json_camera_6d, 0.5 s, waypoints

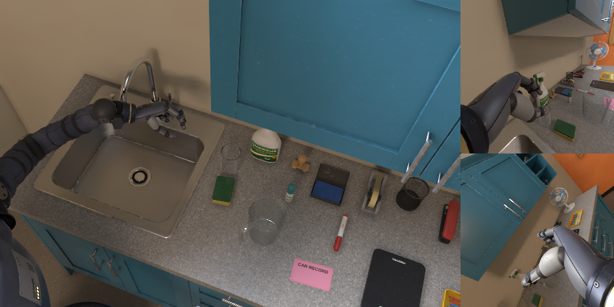R -11 345 1027, 12 -82 56, 99 11 -6, 96, tips 15 -12 123, 21 106 124, 4 106 125, -13 107 122, -28 104 102. L -162 -72 1471, 64 61 46, -72 69 9, 24, tips 15 -27 124, 24 -66 125, 6 -67 125, -10 -40 66, -21 -39 59. Camera 2413, 2 -54 -84
{"right": {"position": [-0.011, 0.345, 1.027], "rotation": [0.006, -0.561, -0.828, 0.992, 0.107, -0.065], "gripper": 0.096, "thumb": [0.015, -0.012, 0.123], "index": [0.021, 0.106, 0.124], "middle": [0.004, 0.106, 0.125], "ring": [-0.013, 0.107, 0.122], "little": [-0.028, 0.104, 0.102]}, "left": {"position": [-0.162, -0.072, 1.471], "rotation": [0.266, 0.388, -0.882, -0.718, 0.691, 0.088], "gripper": 0.024, "thumb": [0.015, -0.027, 0.124], "index": [0.024, -0.066, 0.125], "middle": [0.006, -0.067, 0.125], "ring": [-0.010, -0.040, 0.066], "little": [-0.021, -0.039, 0.059]}}

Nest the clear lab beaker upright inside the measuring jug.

{"right": {"position": [-0.010, 0.345, 1.027], "rotation": [0.005, -0.560, -0.828, 0.992, 0.105, -0.065], "gripper": 0.096, "thumb": [0.015, -0.012, 0.123], "index": [0.021, 0.106, 0.124], "middle": [0.004, 0.106, 0.125], "ring": [-0.013, 0.107, 0.122], "little": [-0.028, 0.104, 0.102]}, "left": {"position": [-0.007, -0.040, 1.572], "rotation": [0.273, 0.813, -0.514, -0.881, 0.426, 0.205], "gripper": 0.026, "thumb": [0.015, -0.026, 0.124], "index": [0.024, -0.067, 0.125], "middle": [0.007, -0.068, 0.125], "ring": [-0.010, -0.041, 0.066], "little": [-0.021, -0.039, 0.059]}}
